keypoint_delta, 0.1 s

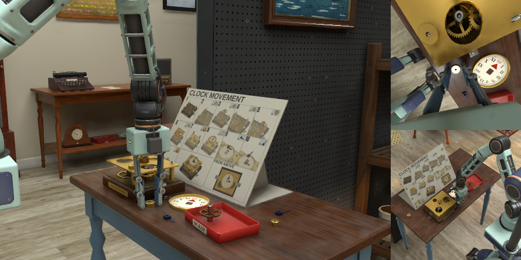R -114 373 1006, 1 100 1, 88 -1 47, 33. Base. Camera 395, 0 19 98, 100 -1 0

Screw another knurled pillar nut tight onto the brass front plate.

R500499500513500507488500494 B500500500
